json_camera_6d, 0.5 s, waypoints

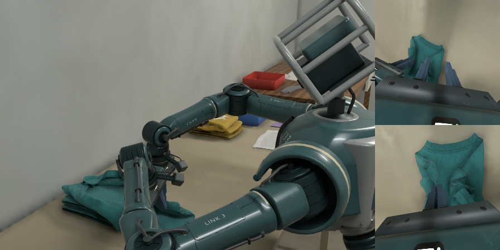R -75 216 1358, 5 92 39, -43 37 -83, 3. L -75 223 1201, 21 71 67, -38 69 -62, 36. Base. Camera 676, 0 -95 -30
{"right": {"position": [-0.075, 0.216, 1.358], "rotation": [0.904, 0.126, -0.409, -0.425, 0.368, -0.827], "gripper": 0.003}, "left": {"position": [-0.075, 0.223, 1.201], "rotation": [0.902, 0.125, -0.413, -0.378, 0.691, -0.616], "gripper": 0.036}, "base": [0.000, 0.000, 0.000]}

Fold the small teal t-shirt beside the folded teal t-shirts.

{"right": {"position": [-0.081, 0.232, 1.352], "rotation": [0.904, 0.129, -0.408, -0.422, 0.420, -0.803], "gripper": 0.002}, "left": {"position": [-0.075, 0.223, 1.201], "rotation": [0.902, 0.125, -0.413, -0.378, 0.692, -0.616], "gripper": 0.036}, "base": [0.000, 0.000, 0.000]}
